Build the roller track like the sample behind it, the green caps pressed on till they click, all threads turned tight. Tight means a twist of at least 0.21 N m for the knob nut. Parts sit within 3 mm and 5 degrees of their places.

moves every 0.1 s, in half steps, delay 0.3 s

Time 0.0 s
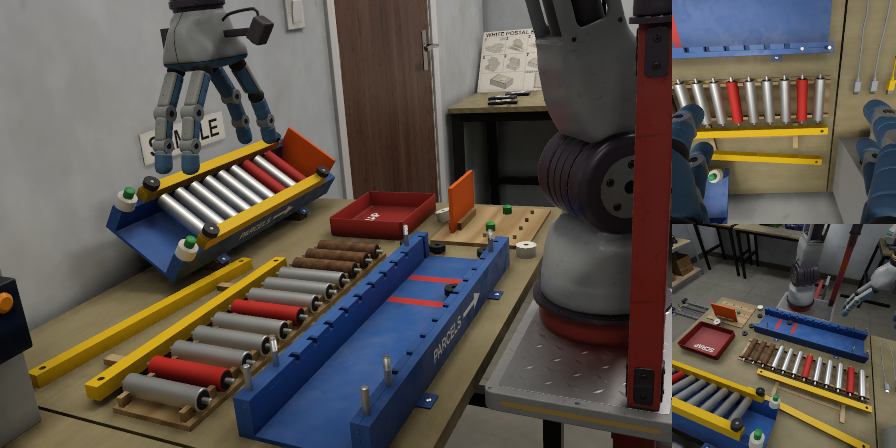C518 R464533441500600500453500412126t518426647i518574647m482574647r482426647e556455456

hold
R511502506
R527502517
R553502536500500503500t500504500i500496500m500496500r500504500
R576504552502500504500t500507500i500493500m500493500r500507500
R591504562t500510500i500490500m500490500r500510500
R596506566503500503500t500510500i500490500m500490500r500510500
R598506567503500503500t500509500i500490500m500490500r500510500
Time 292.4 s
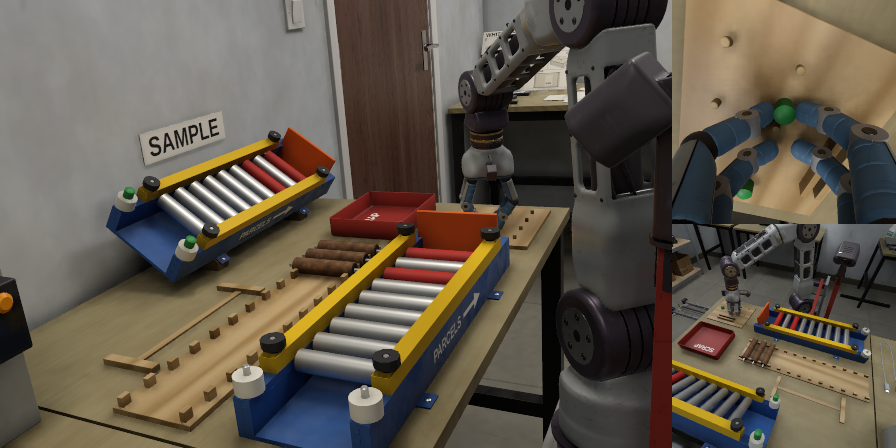C518 R564603558501600509400500510013t519486647i518516646m482510645r482490644e583505467

R481418457500496500500
R471422432500492500500
R465436415500490500500
R460450404499488498500
R458460398498486501500
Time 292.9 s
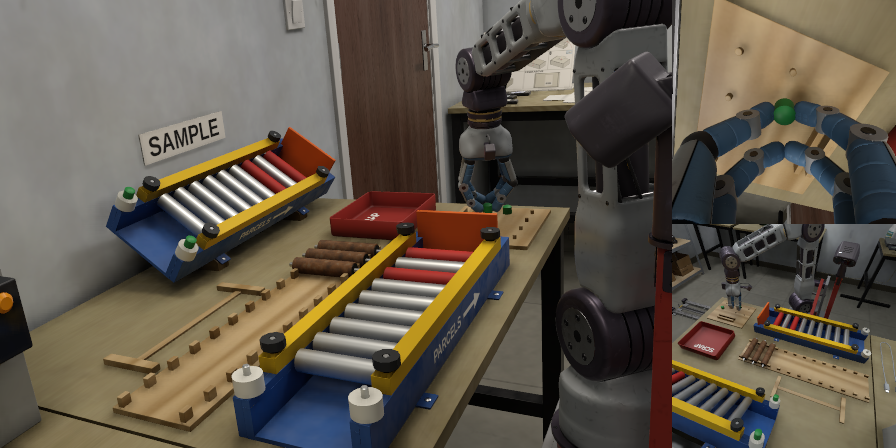C518 R561588553501600509400500508012t519487646i518515646m482506644r482494643e585505455

R457468396498486501500
R456474395498488501500
R455478393497488499500
R455482393498486501500
R455486393498486501500
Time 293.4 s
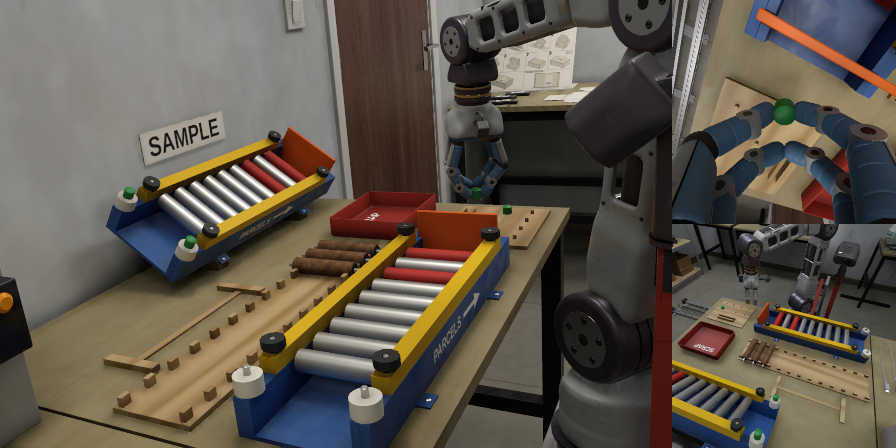C518 R551577528500600510400500497012t519487646i518515646m482506644r482494643e597507437

R453488392498486501500
R453490391498486501500
R453492392498486501500
R453496391497486499500
R453498392497486499500
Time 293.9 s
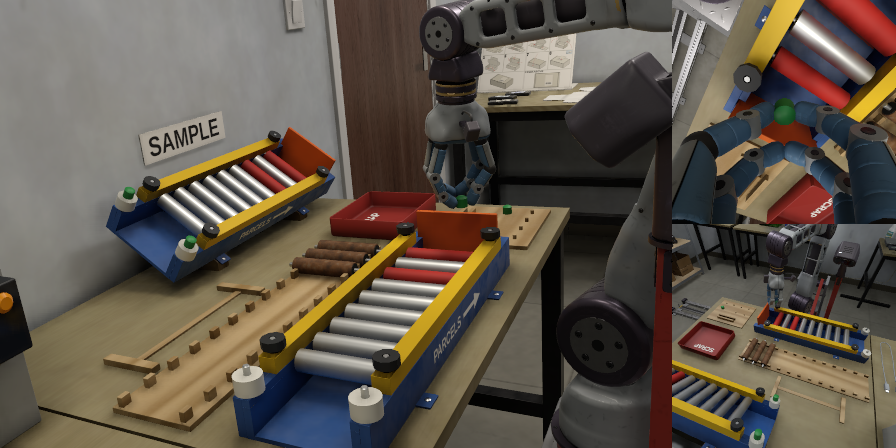C518 R539572500499600510401501485012t519487646i518515646m482506644r482494643e615511435

R452498390498486501500
R451500391498486501500
R451502391497486499500
R451502391497488499500
R452504390498488501500
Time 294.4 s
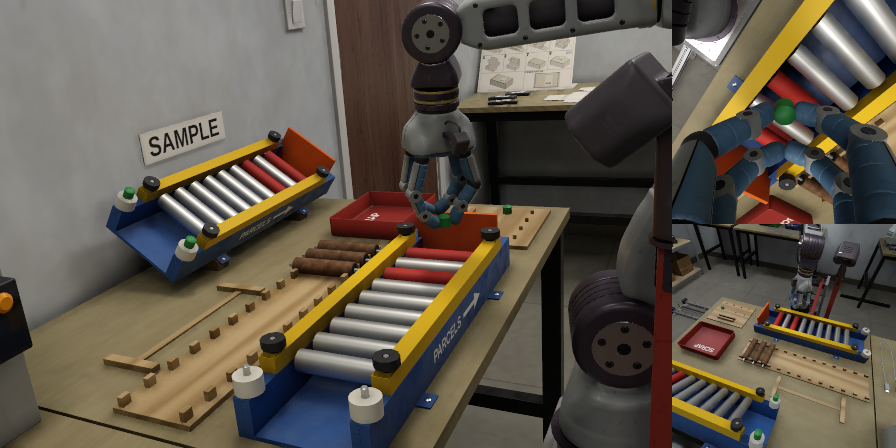C518 R527571473498599510404501473012t519487646i518515646m482506644r482494643e621511453

R452506390497486502500
R452508390497486502500
R451510391497486499500
R451512391499486498500
R451514391497486499500
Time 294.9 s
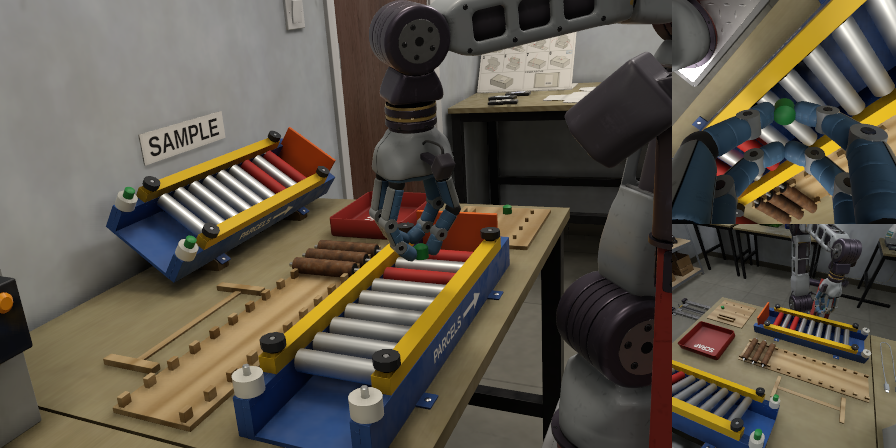C518 R516572446497599510407501462012t519487646i518515646m482506644r482494643e607507463

R452518390498488501500
R453522391498488501500
R456526395498486501500
R458530405498488501500
R469532429498492501500
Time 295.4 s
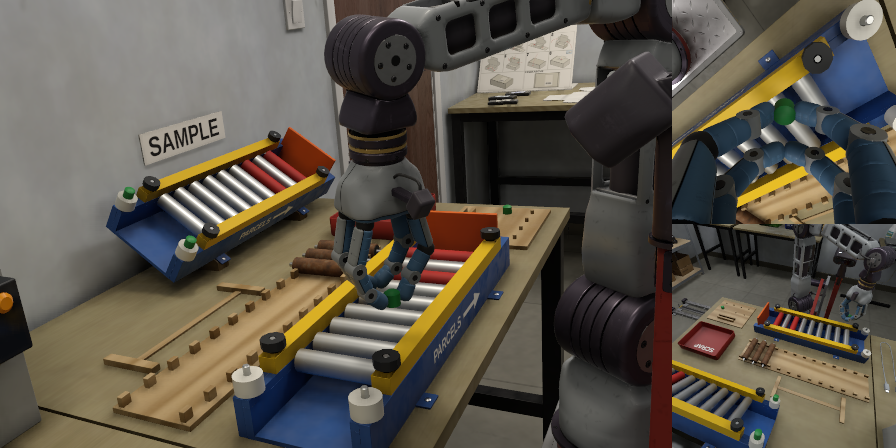C518 R504575418496599509412501452012t519487646i518515646m482506644r482494643e586505458

R481530457497494499500
R493518483
R497508495
hold
hold
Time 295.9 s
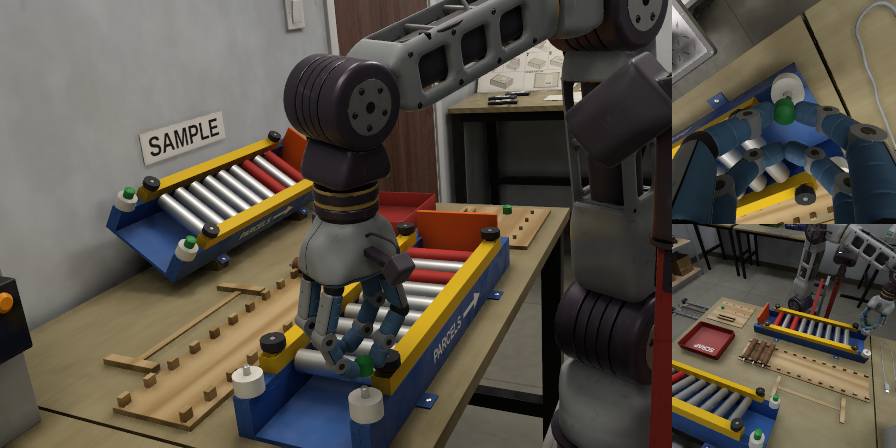C518 R496582400496600508417501445012t519487646i518515646m482506644r482494643e574505449

R501506502
R499512503
R499514503
R500512500
R500512500
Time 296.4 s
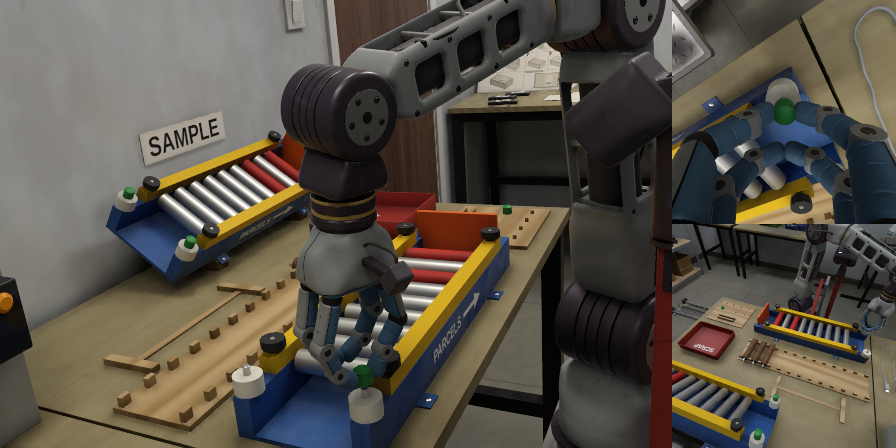C518 R496584400496600508417501445012t519487646i518515646m482506644r482494643e575505449

R500512500t500507498i500489496m500497499r500504499
Rt500502500i500496499m500499500r500501500
R500504500t500500499i500501500m500501500r500499500
Rt500500499
Rt500500499i500501500r500499500
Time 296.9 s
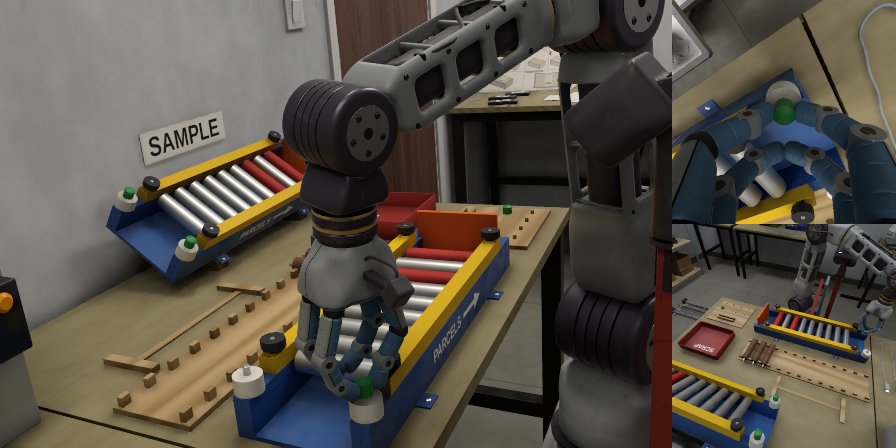C518 R496587400496600508417501445013t519486647i518515646m482507644r482494644e574505449

Rt500499500i500501500m500501500r500499500
Rt500497500i500503500m500503500r500497500
Rt500496500i500504500m500504500r500496500
Ri500503500m500505501r500495501
Ri500501500m500507502r500493502
R500490500i500499500m500507502r500493502
R500478500m500503502r500497502
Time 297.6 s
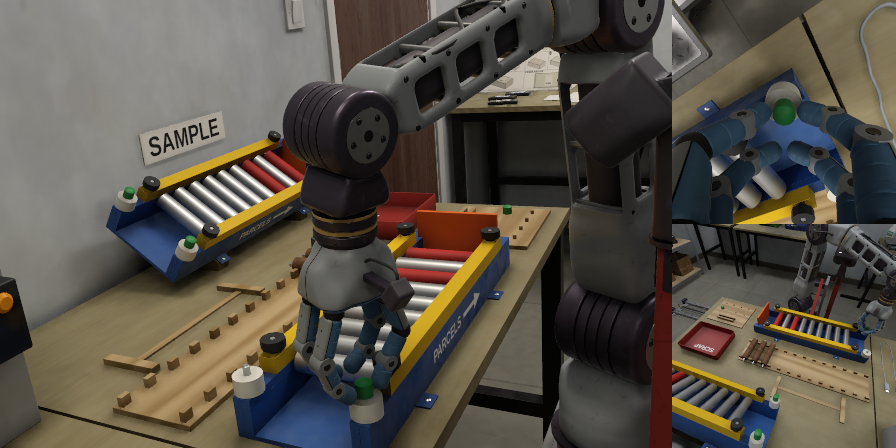C518 R496587400496600508417501445023t519481646i518520647m482511644r482489644e574505449

R500474500492500496500t500504500i500495500m500497501r500502501
R497478499483500490500i500495500
R496486501486500490500t500504500i500495500m500495500r500505500
R498494501494500494500t500504500i500495500m500495500r500505500
R502504499t500504500i500495500m500495500r500505500
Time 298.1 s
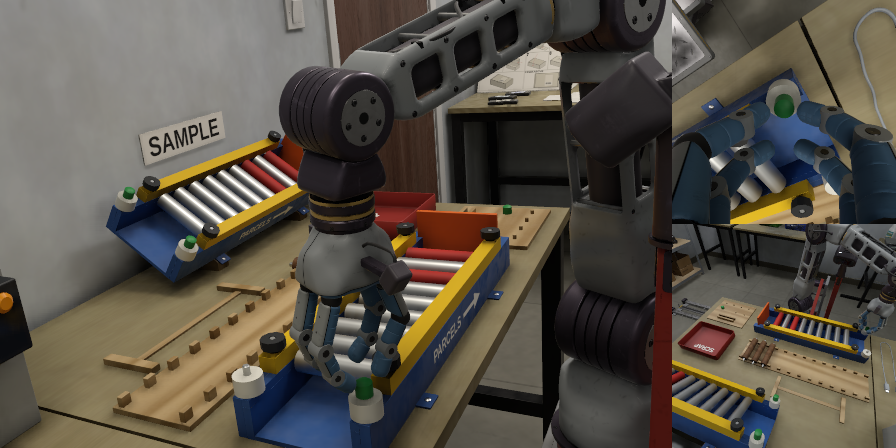C518 R496582400499600502417500445017t519484646i518517647m482514647r482485646e575505450

R500512500t500504500i500495500m500495500r500505500
R500518500t500504500i500495500m500495500r500505500
R501520502t500504500i500495500m500495500r500505500
R500520500t500502500i500497500
R500524500t500504498i500490496m500491496r500508496
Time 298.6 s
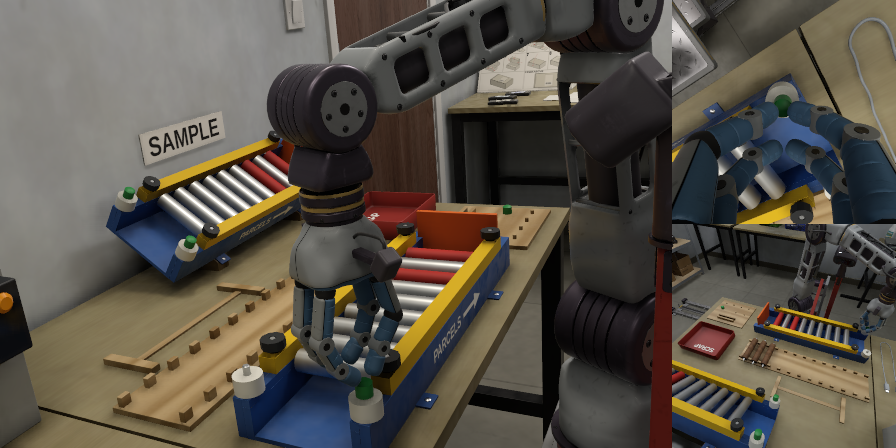C518 R496584400501600500417501445004t519490646i518510647m482507647r482492647e574505450

R500530500m500491495
R501534502
R501534502t500505499i500491497
hold
hold
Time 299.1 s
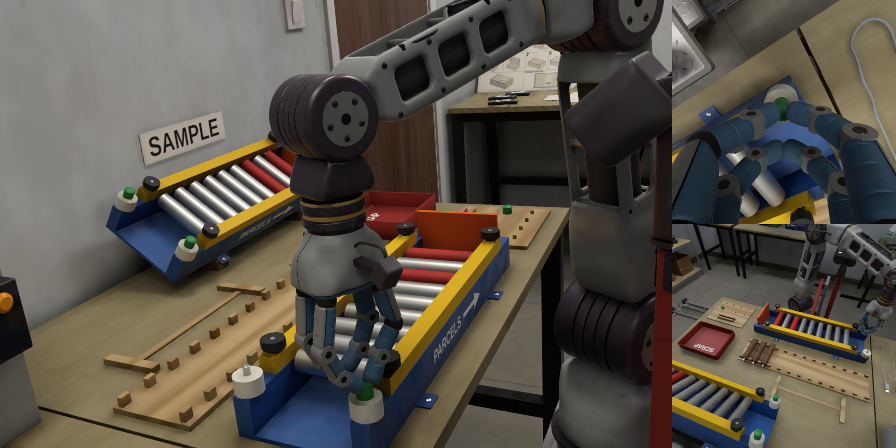C518 R496585400501600498417500445003t519490645i518510646m482505646r482493646e574505450

R500512500
R501492504
R506474516
R514458532
R527458561t500502499i500492497r500508496
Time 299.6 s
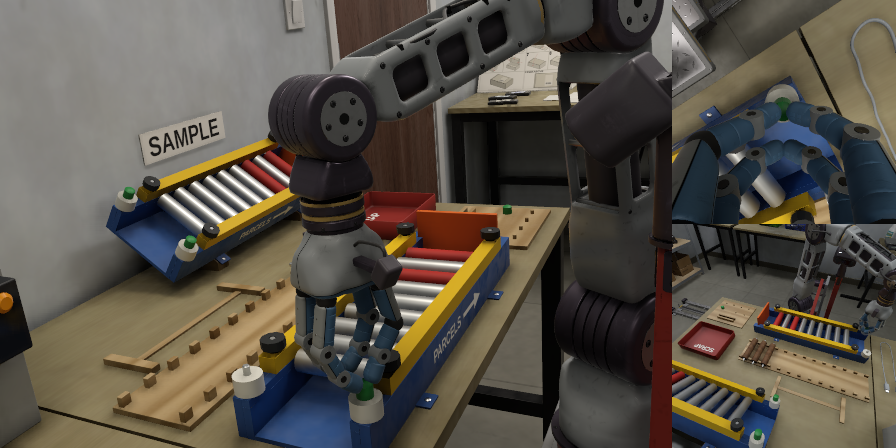C518 R496584400502600498417501445003t519491646i518510647m482505646r482493646e574505450

R538468588i500493497m500491496r500509496
R544480605503500501500t500499500i500498499m500497498r500503498
R547486608t500492501i500508501m500508500r500493500
R548490607504500502500t500487501i500515501m500515500r500486500
R548490607r500487501
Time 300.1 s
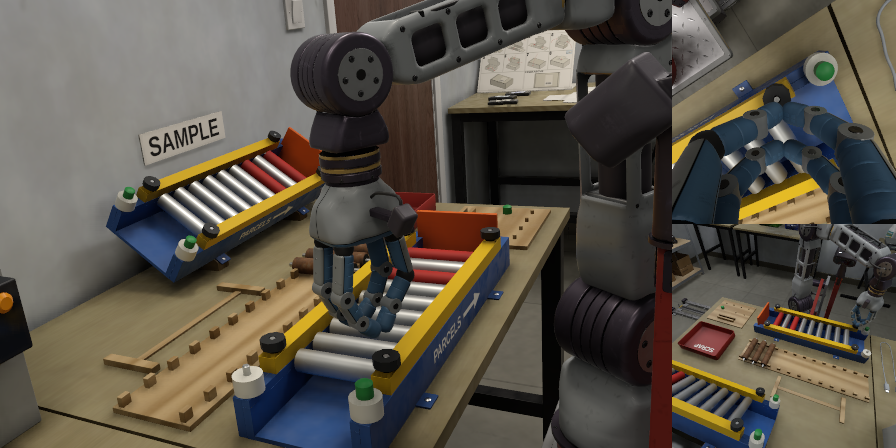C518 R503576417501600499417500445000t519493645i518506645m482505646r482493646e587505458

R547494608t500493501
R547496608
R547496608503500501500i500502500
R547498609m500501500
R548500610504500499500
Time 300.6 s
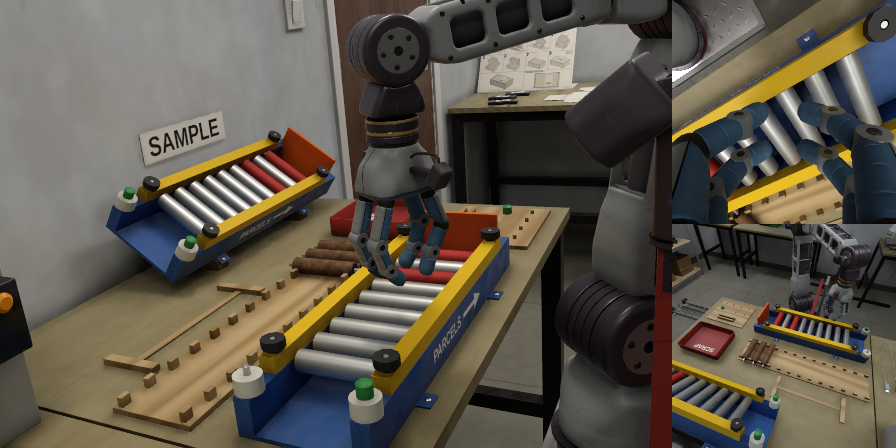C518 R515574444500600500417500445025t519479647i518520646m482520646r482480647e608507461

R548500610504500499500
R546500611
R546502611504500502500
R546502611
R547502609
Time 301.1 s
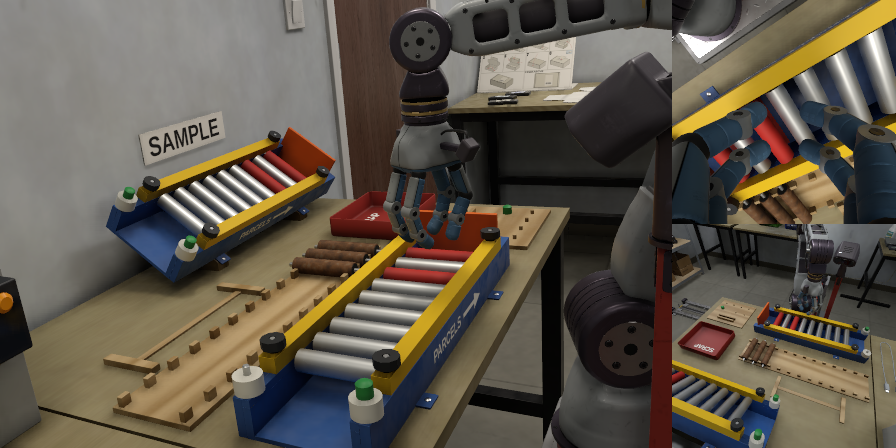C518 R527574472499600501417500445026t519479647i518521646m482521646r482480647e620511448

R545504610504500499500
R546506611
R547506613
R546506611504502499500
R544508612
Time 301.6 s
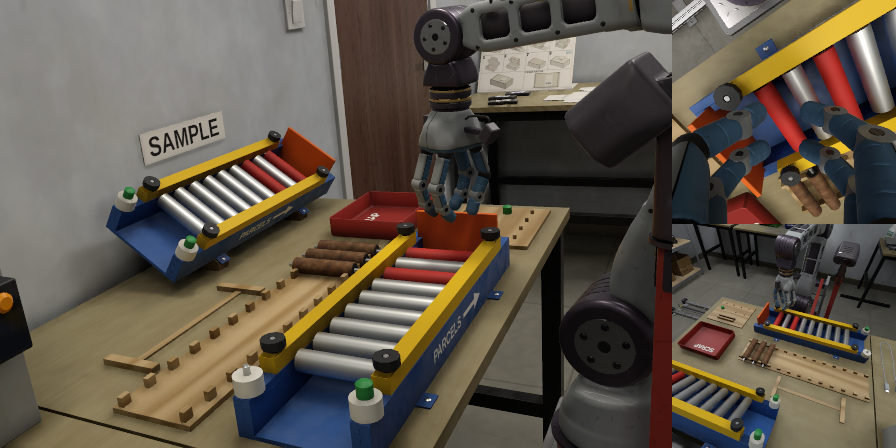C518 R539575500497600503417499445026t519479647i518521646m482521646r482480647e610510433

R544508612503500501500
R545512614503500501500
R547512613
R546514611504500499500
R546514611
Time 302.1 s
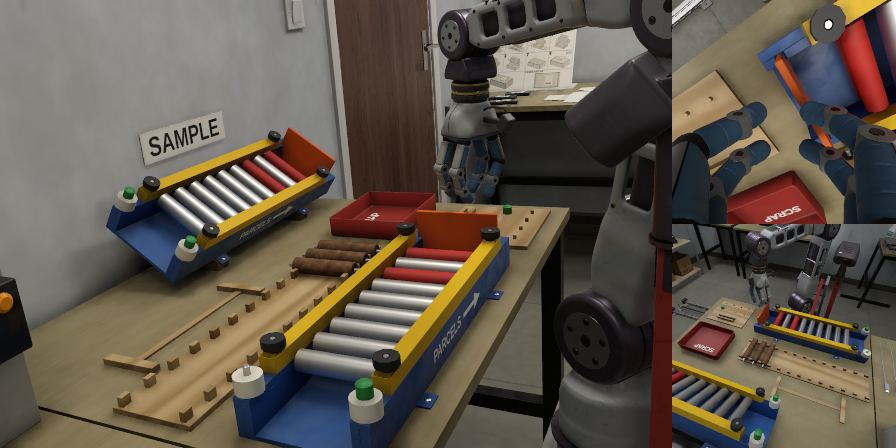C518 R552577527496600504416499445026t519479647i518521646m482521646r482480647e593506439

R544516612503500501500
R544520612503500501500
R546524611
R547526608503500501500
R543534604503500501500
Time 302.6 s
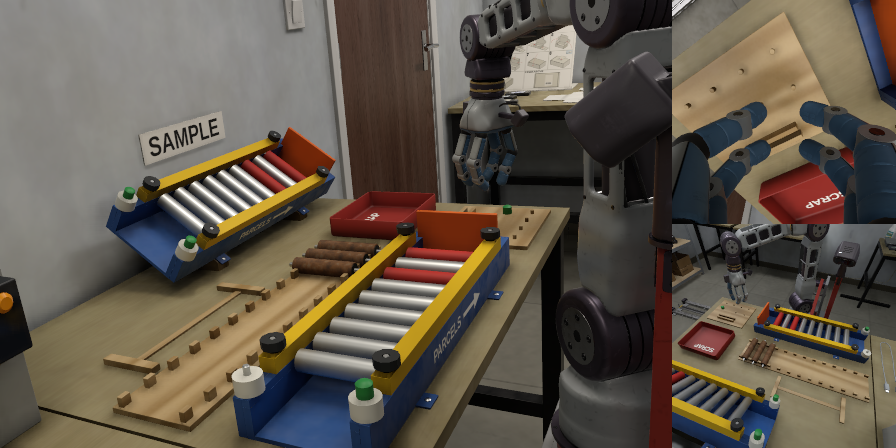C518 R563581555496600505417499445026t519479647i518521646m482521646r482480647e585505460

R538540592
R528542566
R517536537
R507522514503500501500
hold
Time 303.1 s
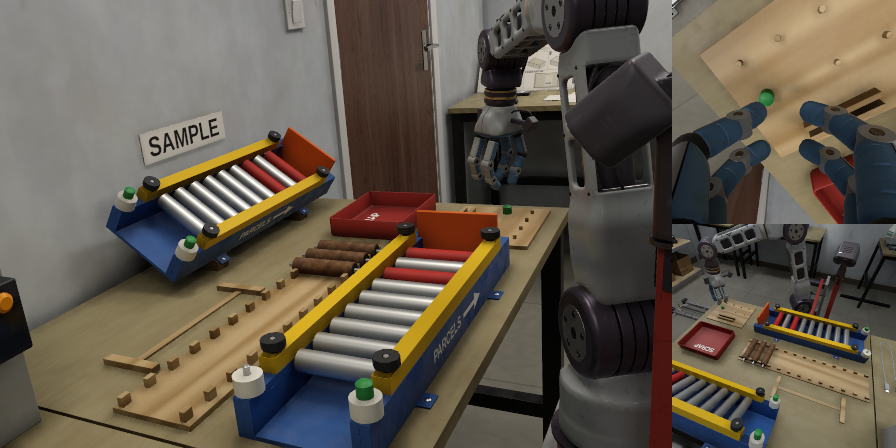C518 R574589579495600506416499445026t519479647i518521646m482521646r482480647e583508482

hold
hold
R500514500
R501528502
R501536502
R500534500
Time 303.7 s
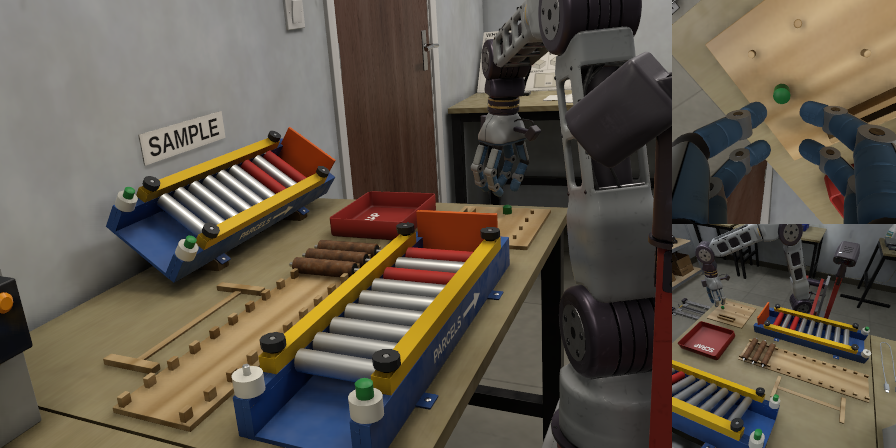C518 R575592581495600507417500445026t519479647i518521646m482521646r482480647e583508484

R500532500
R498526501t500503500i500499500m500499500r500502500
R500518500t500506500i500495500m500496500r500505500
R500510500r500505500
Rt500506500i500495500m500496500r500505500
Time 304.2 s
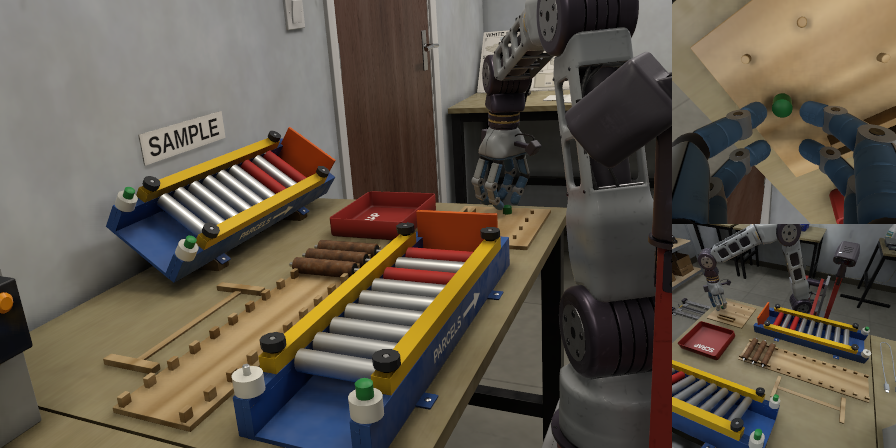C518 R575601581495600507417500445026t519479647i518521646m482521646r482480647e583509487

Ri500495500m500495500r500504500
Rt500501500i500499500
Rt500503498i500496498m500498499r500503498
R499498498t500507497i500491497m500494498r500507497
R499482498t500511496i500487495m500490496r500512495
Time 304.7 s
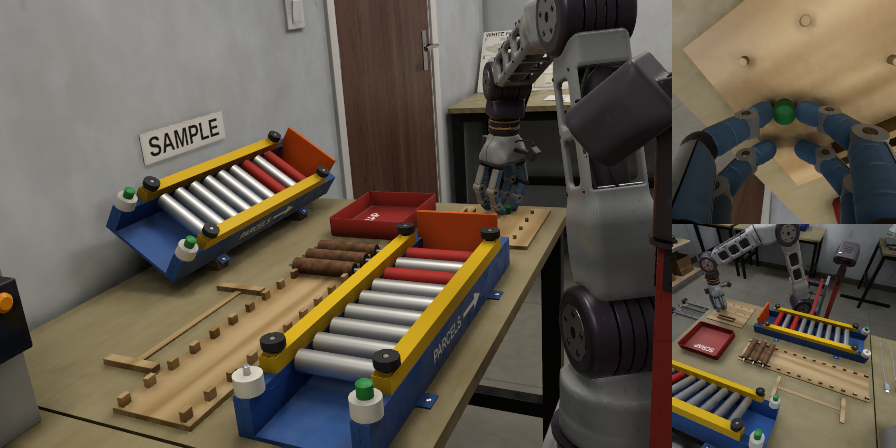C518 R575602581495600507417500445015t519485647i518516647m482515646r482486647e583509487

R496458493i500487495m500491496
R483436475i500486495m500493497
R469424454
R454428432t500506498i500490497m500499500r500501500
R445442419t500504498i500494498m500503501r500497501
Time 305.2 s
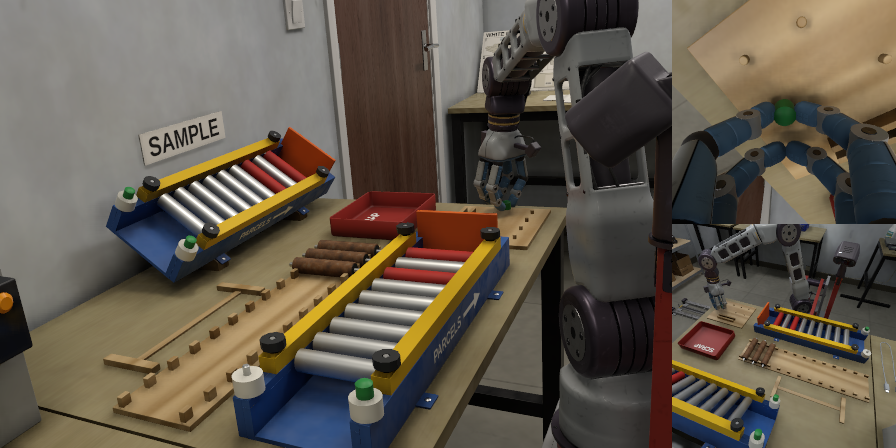C518 R574597580495600508416500445012t519487646i518516646m482508644r482495643e583508483

R440456410
R440464408t500505498i500492497m500501500r500499500
R439470406t500507498i500490496m500498499r500502499
R436474405i500489496m500496499r500504499
R435478404t500509497i500488495m500495498r500505498
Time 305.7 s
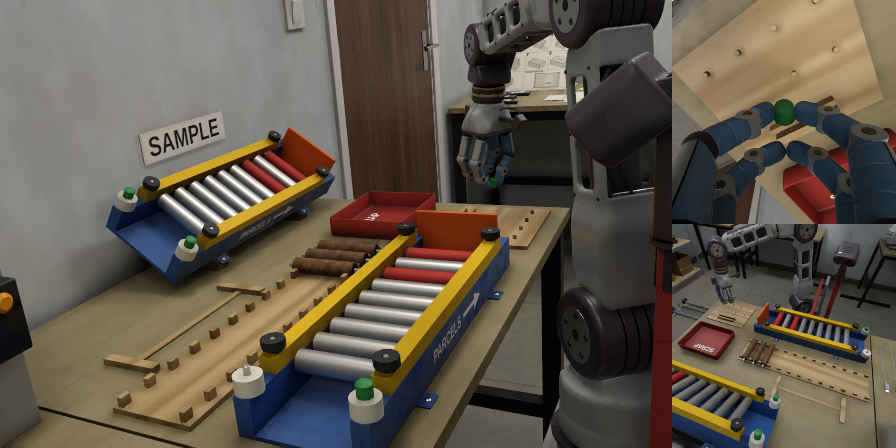C518 R561582561495600508416500445013t519486646i518516647m482510644r482493644e584505463

R437480403i500487495m500495498r500505498
R437484403t500509496i500486495
R435486404i500487495
R435488404i500488496r500503499
R435490404
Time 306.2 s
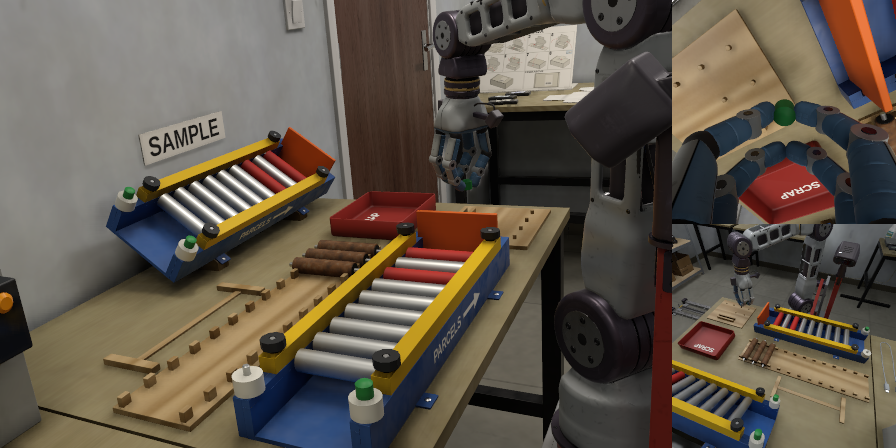C518 R545576537495600508416501445012t519487647i518515646m482508644r482495643e591505446

R434492402i500487495r500504498
R434492402
R434494402
R434496402
R432498403
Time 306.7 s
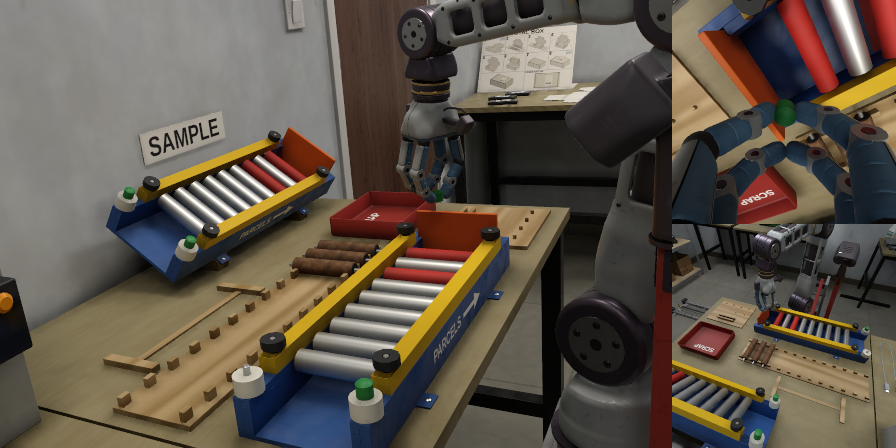C518 R529573512496600508416501445012t519487646i518515646m482508644r482495643e602507443

R432498403
R432500403
R433500400
R433502400
R431504402
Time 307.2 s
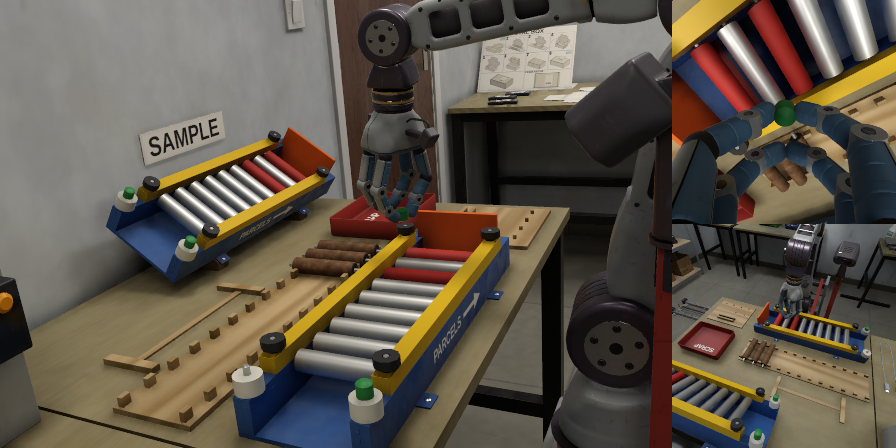C518 R512572487496600509416501445012t519487646i518515646m482508644r482495643e604506451

R432504403
R432506403
R431508402
R431510402
R431510402
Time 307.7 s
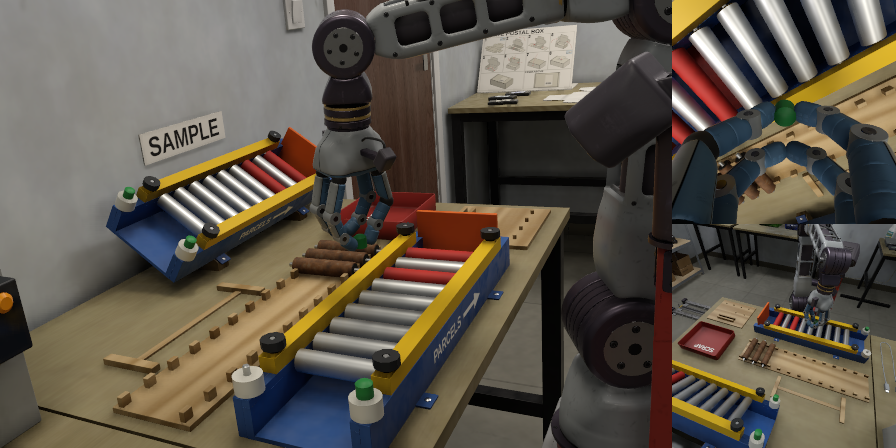C518 R496572463495600509416501445012t519487646i518515646m482508644r482495643e592505457

R434512402
R434516402
R435518404i500486495m500495498
R437522407
R443526415
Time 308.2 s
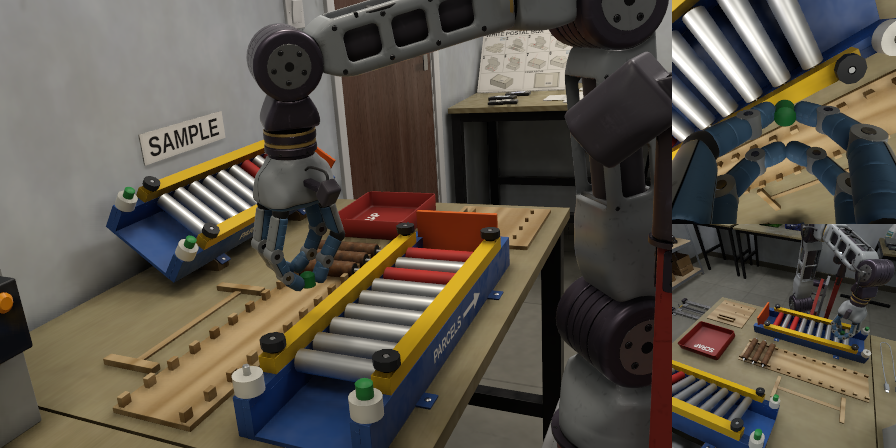C518 R479575438495600509416501445012t519487646i518515646m482508644r482495643e571505453

R458530437
R474528462
R489518483t500508497i500487495m500497499r500503499
Rt500505498i500491497m500501500r500499500
R500500500t500504499i500493498m500503501r500497501
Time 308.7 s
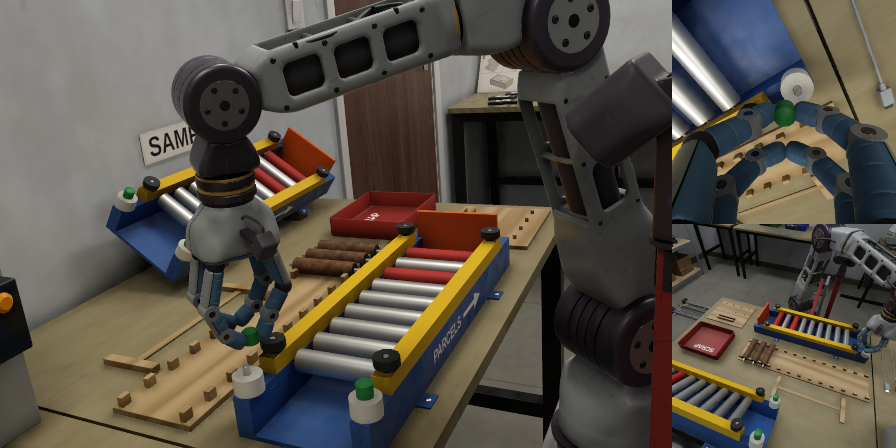C518 R465581417495600508417501445012t519487646i518515646m482508644r482495643e556509446

hold
hold
R501506502
R503510501
R503514501
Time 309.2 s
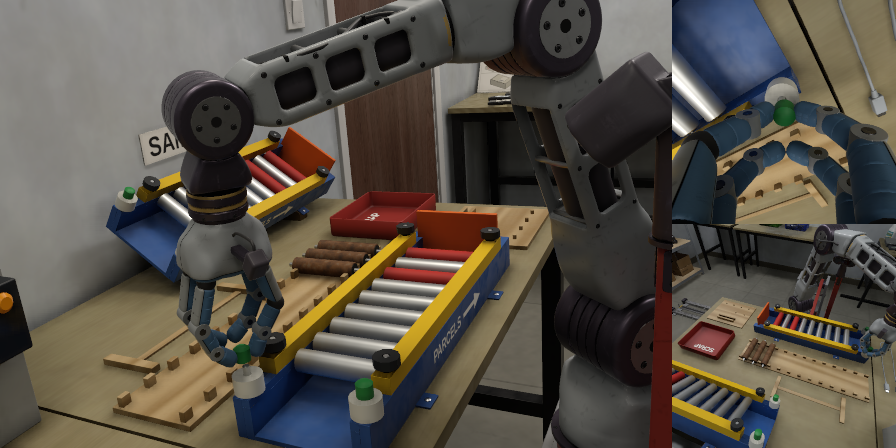C518 R464583416495600508417500445013t519486647i518515646m482510644r482493644e555509445

R500514500
R500514500
R500510500t500504498i500495498
R500506500t500501499i500498499
R500504500t500499500i500501500
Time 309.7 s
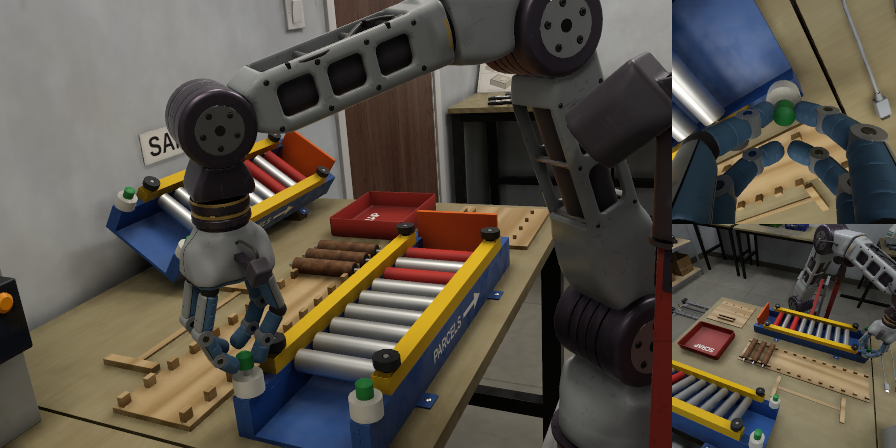C518 R464586416495600508417500445013t519486647i518515646m482510645r482492644e555510445

Rm500501500r500499500
Rt500499500i500501500m500502500r500498500
Rt500499500i500501500m500502500r500498500
Rt500497500i500503500m500504500r500496500
Rt500496500i500504500r500496500
Ri500503500m500504501r500494501
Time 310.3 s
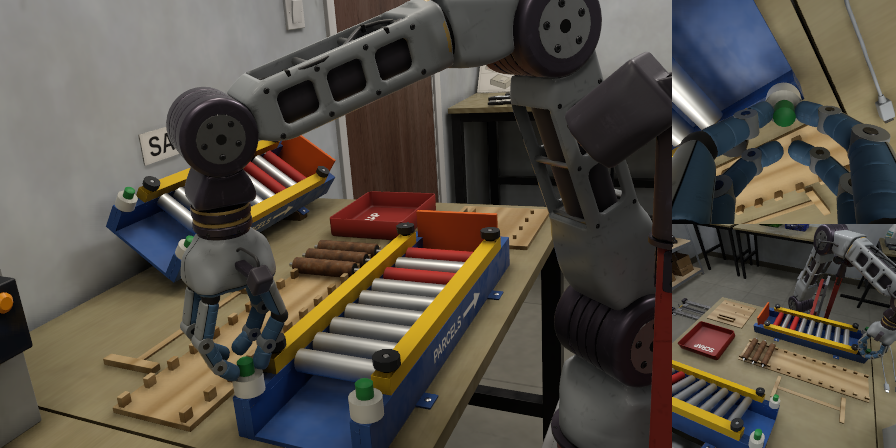C518 R465587416495600508417500445017t519484647i518517647m482512645r482491644e555510445

Ri500501500m500504502r500494502
R500492500i500499500m500504502r500494502
R500480500t500502500i500499500m500502501r500497502
R498474501494500494500t500505500i500496500m500497501r500502501
R497476502485500488500t500506499i500495500m500495500r500504500
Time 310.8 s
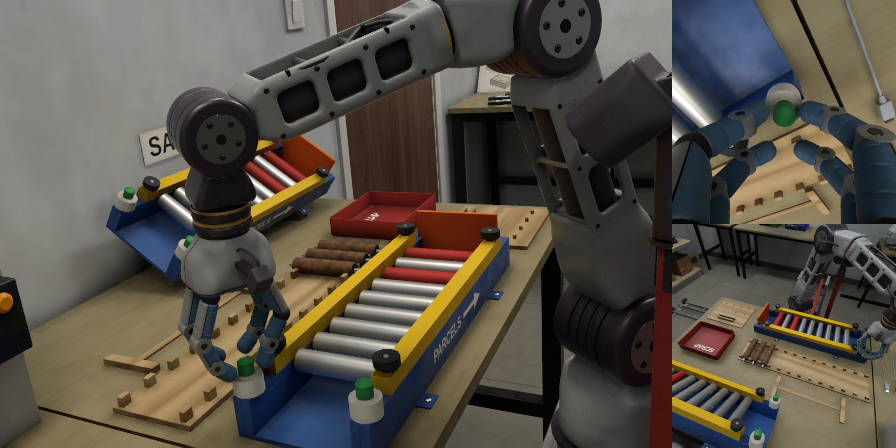C518 R465586416495600508417500445024t519480647i518520647m482517646r482483646e555510445

R495486503483500490500t500506500i500495500m500495500r500505500
Rt500506500i500495500m500494500r500505500
R500504500i500495500m500495500r500505500
R502510499t500506500i500495500m500495500r500505500
R500516500t500505500i500495500m500494500r500505500
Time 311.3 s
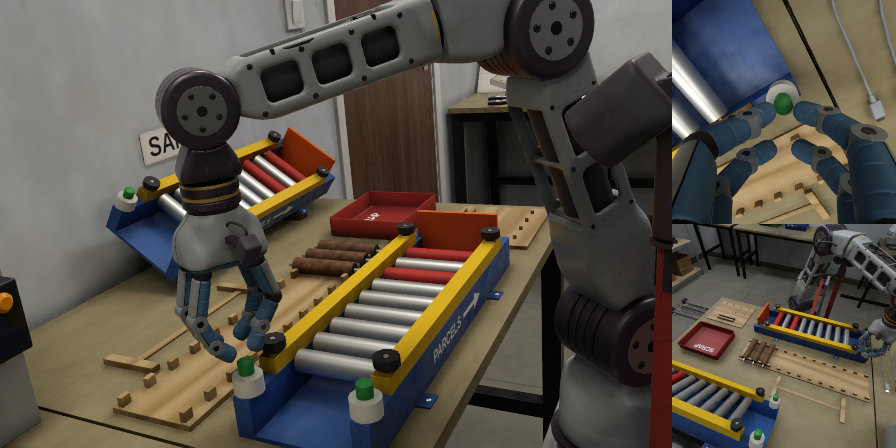C518 R464582416501600499417500445010t519488647i518514647m482513647r482487647e553510446

R500520500t500505500i500495500m500495500r500505500
R500522500t500501500i500498500r500505500
R499530498t500507497i500491496m500492496r500508496
R497536499502500499500
R497542499
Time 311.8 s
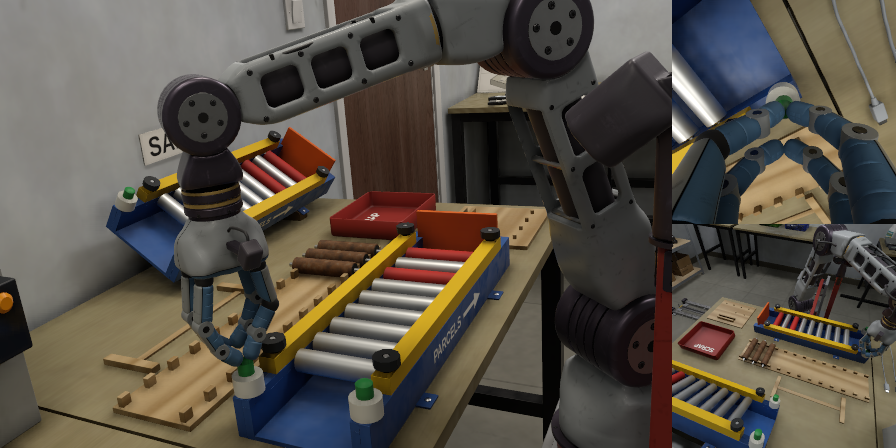C518 R464584416500600499417500445001t519493647i518510647m482507647r482493647e553510447

R497542499
hold
hold
R497526499
R499508498
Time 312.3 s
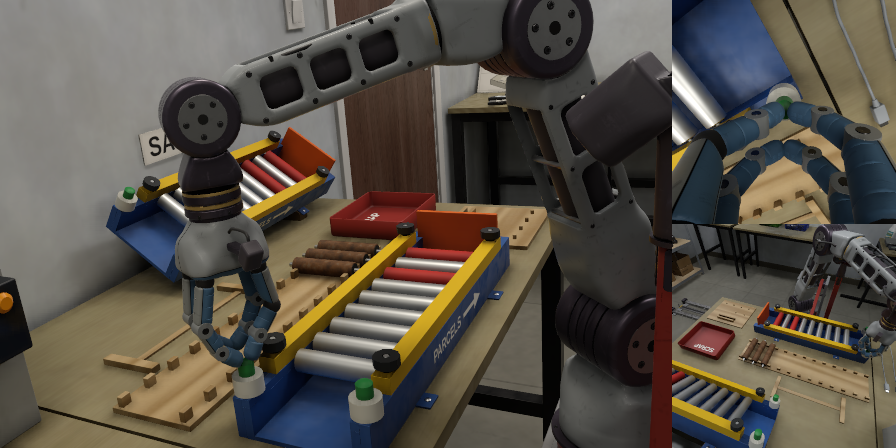C518 R465584416501600498417500445001t519493646i518511646m482505646r482493646e553510447

R500476500
R504442502
R516416513i500492497m500492496r500508497
R529412522
R539422529t500488504i500508503m500509503r500491503
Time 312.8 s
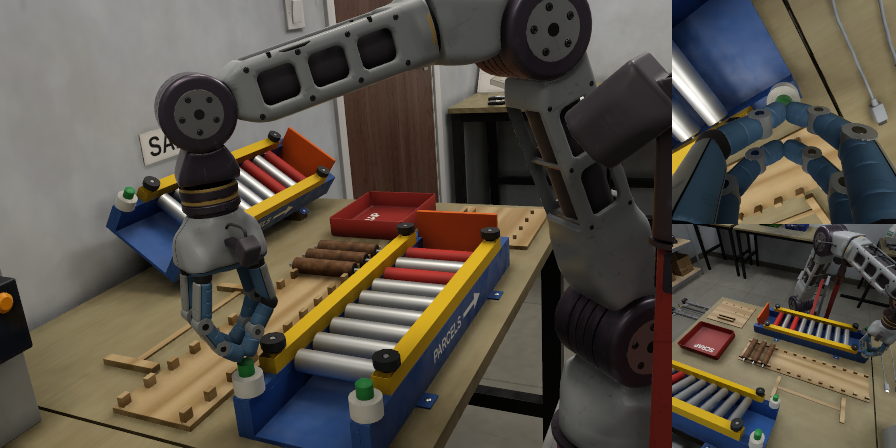C518 R465579416502600499417501445000t519496646i518508646m482505646r482493646e554510447

R541436533t500457508i500540507m500543507r500458507
R536456529t500436502i500557503m500563502r500442503
R526472521t500449497i500556497m500557496r500444496
Rt500468492m500534493r500466493
R505496504
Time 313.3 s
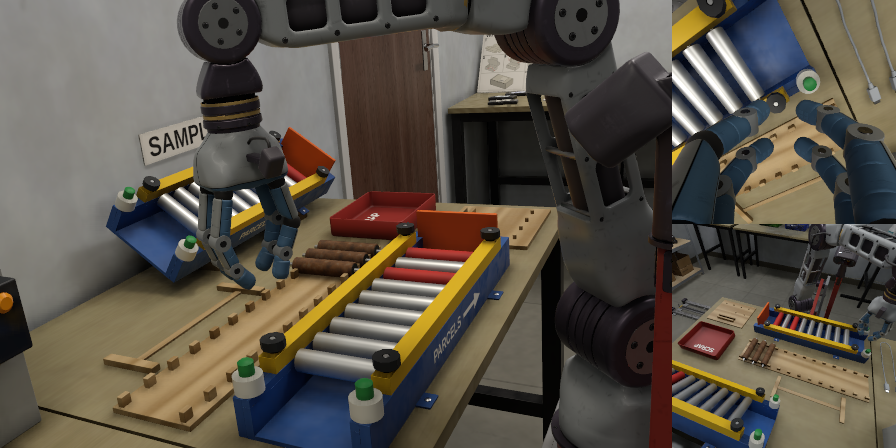C518 R473561423501600499417500445067t519456654i518540653m482540654r482460654e563507451

hold
R500500500
Rt500501500
hold
hold
